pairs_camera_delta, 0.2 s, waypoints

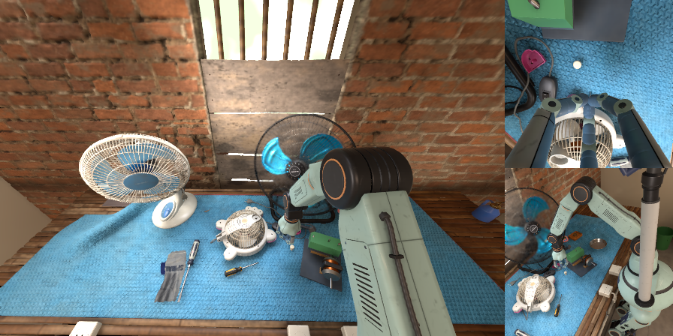R 156 321 767, 0 80 60, -75 40 -53, 0, tips 0 -9 145, 5 3 144, -6 4 145. Base. Camera 1569, 0 -80 -60

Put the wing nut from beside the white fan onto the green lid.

position x=+80 y=-30 z=-10 rotation rx=-0.2 ry=+0.6 rz=+0.4 thumb thumb_x=+0 thumb_y=+9 thumb_z=-5 index index_x=-11 index_y=-6 index_z=-7 middle middle_x=+11 middle_y=-7 middle_z=-7 | base forward=+0 left=+0 turn_left=+0.0
